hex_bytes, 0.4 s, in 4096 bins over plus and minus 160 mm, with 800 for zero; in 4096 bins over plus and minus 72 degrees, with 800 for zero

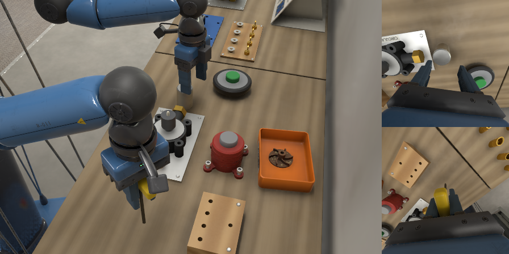R -78 552 400, 0 100 0, -79 0 -61, 22. L 17 631 825, 4 100 -3, 55 0 84, 64. Base. Camera 711, 1 70 72, 100 -2 0

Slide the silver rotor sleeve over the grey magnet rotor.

800800800800800800FFF8287E77E980880088D51D800800800
